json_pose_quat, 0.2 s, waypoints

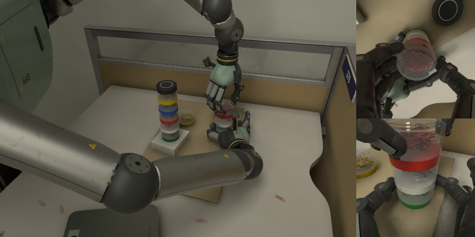R 620 106 39, -7 98 -19, 99 9 7, 51, tips 0 -36 144, 23 78 145, 0 33 147, -23 77 145. L 618 112 113, 0 0 -100, 86 52 0, 53, tips 0 37 145, 23 -25 147, 0 -34 146, -23 -24 146. Base. Camera 468 -632 609, 0 81 -59, 100 -4 -5
{"right": {"position": [0.620, 0.106, 0.039], "rotation": [0.450, -0.506, -0.584, -0.448], "gripper": 0.051, "thumb": [0.000, -0.036, 0.144], "index": [0.023, 0.078, 0.145], "middle": [0.000, 0.033, 0.147], "ring": [-0.023, 0.077, 0.145]}, "left": {"position": [0.618, 0.112, 0.113], "rotation": [0.001, 0.492, 0.871, -0.001], "gripper": 0.053, "thumb": [0.000, 0.037, 0.145], "index": [0.023, -0.025, 0.147], "middle": [0.000, -0.034, 0.146], "ring": [-0.023, -0.024, 0.146]}, "base": [0.000, 0.000, 0.000]}

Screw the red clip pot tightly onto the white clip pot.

{"right": {"position": [0.620, 0.106, 0.038], "rotation": [0.451, -0.506, -0.584, -0.447], "gripper": 0.036, "thumb": [0.000, -0.006, 0.135], "middle": [0.000, -0.013, 0.127], "ring": [-0.023, 0.078, 0.145]}, "left": {"position": [0.618, 0.113, 0.112], "rotation": [0.000, 0.697, 0.717, -0.001], "gripper": 0.038, "thumb": [0.000, 0.025, 0.143], "index": [0.023, -0.017, 0.145], "middle": [0.000, -0.027, 0.146], "ring": [-0.023, -0.018, 0.145]}}
